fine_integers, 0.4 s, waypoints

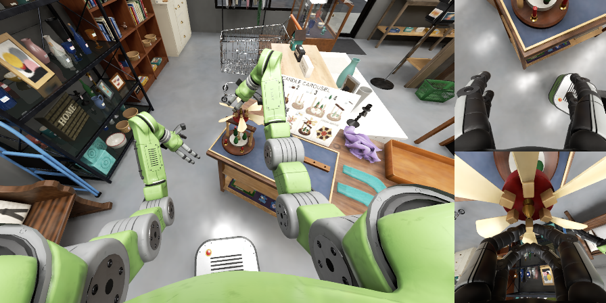R 695 -94 267, 28 42 -86, -81 58 2, 7, tips 19 -12 146, 18 11 146, -18 6 145, -18 -5 145. L 561 143 128, 19 -42 -89, -88 -47 3, 126, tips 18 74 147, 18 -74 147, -18 -74 147, -18 74 147. Base. Camera 107 -7 736, 57 -6 -82, -10 -100 0
69479,-9392,26748,-12040,23671,3592,677,1854,-1217,14618,1842,1060,14614,-1842,553,14549,-1842,-547,14545,56050,14272,12755,24242,-14349,5635,12610,1844,7401,14657,1842,-7409,14653,-1842,-7409,14653,-1842,7409,14653,0,0,0

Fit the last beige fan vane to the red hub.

69479,-9392,25748,-12080,23708,3492,0,1854,-106,14143,1842,-520,13942,-1842,-811,13882,-1842,817,13893,56061,14254,12754,24244,-14355,5645,12610,1844,7402,14656,1842,-7410,14652,-1842,-7410,14652,-1842,7410,14652,-8,-1,0
